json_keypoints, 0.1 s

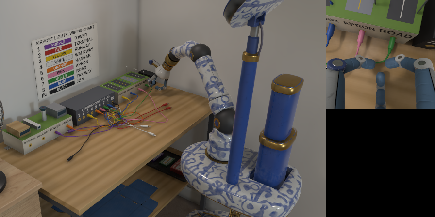R 654 -284 46, 48 12 -87, -23 -94 -26, 22, tips 0 -20 133, 17 8 133, -17 10 133. Base. Camera -514 1360 960, 49 -74 -46, -82 -57 4
{"arm": {"points": [596.4, -298.5, 150.4, 659.4, -264.5, 51.8, 649.5, -304.3, 40.9], "thumb": [0.0, -19.6, 132.5], "index": [17.1, 8.0, 133.5], "middle": [-16.5, 9.7, 133.3]}, "base": [0.0, 0.0, 0.000]}

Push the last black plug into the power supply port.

{"arm": {"points": [558.7, -263.8, 168.2, 615.7, -227.8, 66.8, 608.2, -266.4, 57.0], "thumb": [0.0, -17.8, 132.5], "index": [16.2, 8.3, 132.9], "middle": [-16.1, 9.0, 132.6]}, "base": [0.1, 0.0, 0.000]}
